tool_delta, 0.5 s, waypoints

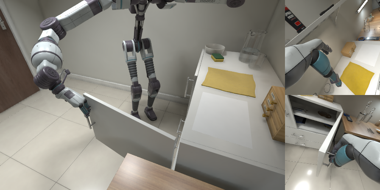R -319 556 631, 16 97 20, 81 -1 -59, 0, tips 22 49 153, 30 62 154, 5 70 155. L 482 7 876, 9 99 -15, -49 17 85, 119, tips 22 14 152, 30 -130 154, 6 -130 154. Camera 1333, -1 58 81, 100 2 0

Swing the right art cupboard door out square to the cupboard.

R415512478505500480501t501532485i498479490m501487494 L499501500500500500500
